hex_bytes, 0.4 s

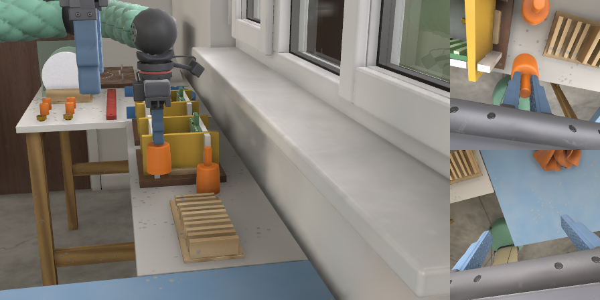R -148 106 615, 0 100 0, 18 0 -98, 110. L -135 318 1075, 0 100 0, 18 0 -98, 15. Base. Camera 445, 0 31 95, 100 0 0

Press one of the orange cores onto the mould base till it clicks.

7FE80580180080080000088462348B800800800FF9800800800
